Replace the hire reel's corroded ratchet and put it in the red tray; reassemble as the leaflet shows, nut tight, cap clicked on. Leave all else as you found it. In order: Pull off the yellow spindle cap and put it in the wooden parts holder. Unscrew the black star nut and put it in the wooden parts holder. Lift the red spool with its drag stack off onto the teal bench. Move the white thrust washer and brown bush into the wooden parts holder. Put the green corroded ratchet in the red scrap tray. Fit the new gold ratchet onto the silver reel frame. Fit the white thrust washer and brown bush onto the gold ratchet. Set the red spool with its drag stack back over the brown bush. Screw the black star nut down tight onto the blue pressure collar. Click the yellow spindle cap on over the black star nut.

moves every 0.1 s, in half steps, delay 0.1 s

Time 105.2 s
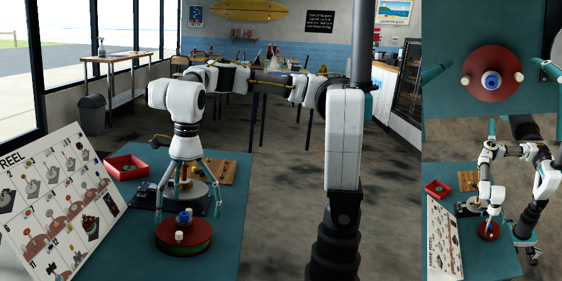C517 R491609464500600500567500574160t500413699i575543700m426543699e513533550

R501524498
R503544500
R501558498
R503568500
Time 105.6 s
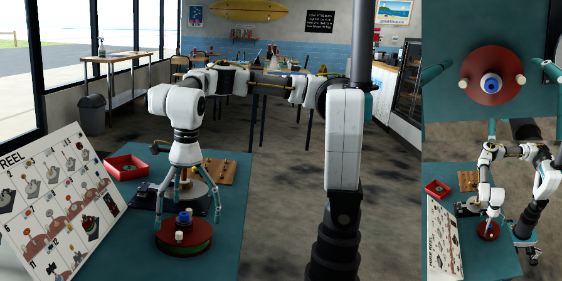C517 R491614464500600500567500574160t500413699i575543700m426543699e513535550

R503570500
R501560498
R503546500
R501526498
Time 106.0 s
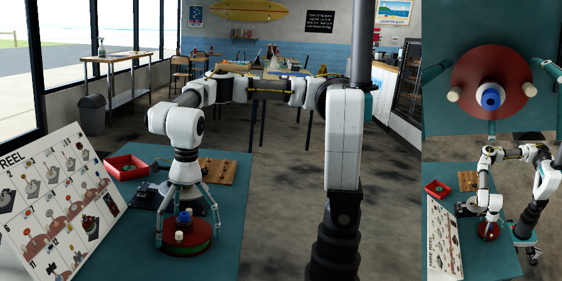C517 R491626464500600500567500574160t500413699i575543700m426543699e512542550

hold
hold
Rt500504501i498499500m502498500
Rt500510501i493496500m507495500
Rt500513500i490494500m510494500
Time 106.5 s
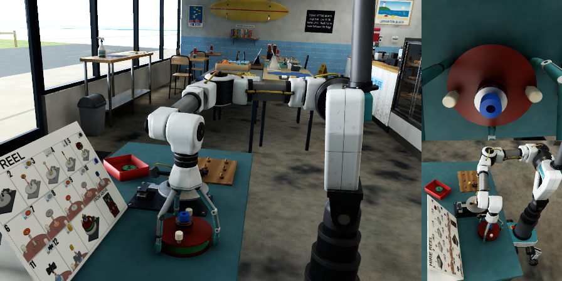C517 R491628464500600500567500574159t500414699i574543700m426543699e512544549

Rt500511500i490494500m510494500
Rt500498500i490494500m511494500
Rt500507501i492495501m509494501
Rt500527501i471484501m530483501
